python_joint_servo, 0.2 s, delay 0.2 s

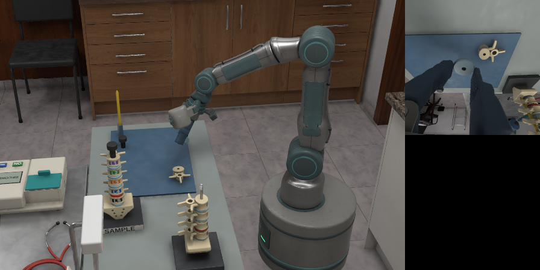R joints 21 -5 125 10 38 -9, 452 -132 983, 38 -3 -92, 31 95 10, 40. Torso joints 34. Base. Camera 614 1538 2044, -12 -84 -53, -99 14 0
arm.servo_j([0.366, -0.084, 2.184, 0.180, 0.672, -0.155])
arm.gripper.move(0.040)
torso.move(0.034)
base.move(0.000, 0.000, 0.000)

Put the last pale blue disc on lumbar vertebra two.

arm.servo_j([0.158, -0.176, 2.155, 0.157, 0.794, -0.107])
arm.gripper.move(0.032)
